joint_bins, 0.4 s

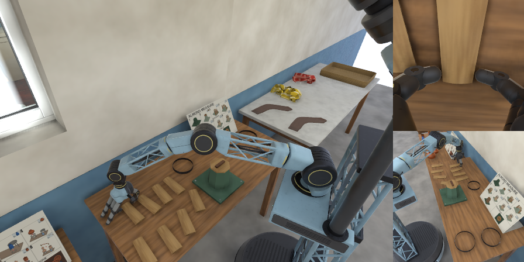R joints -18 76 16 47 -18 59 -43, 889 370 9, 0 -1 -100, 26 96 -1, 52, tips 0 -39 161, 30 124 157, 0 36 163, -30 122 159. Torso joints 558. Base. Camera 166 912 1130, 38 -71 -59, -88 -48 2

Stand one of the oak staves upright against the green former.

128 128 128 128 128 128 128 80 128 131 126 128 128 128 128 126 126 128 128 128 128 128 128 128
